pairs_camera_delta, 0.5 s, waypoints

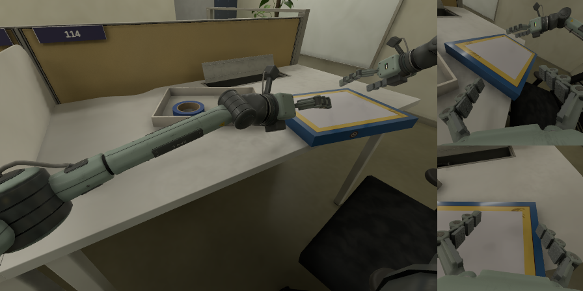R 499 -218 701, -26 9 96, 97 6 25, 116. L 224 -92 505, 78 -10 62, 61 -12 -78, 116. Camera 318, 0 -80 -59

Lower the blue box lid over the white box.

R: position x=+30 y=-4 z=+8 rotation rx=+2.3 ry=-3.5 rz=-2.6 | L: position x=+23 y=-1 z=+8 rotation rx=+2.6 ry=+5.5 rz=-0.8 grip=+1
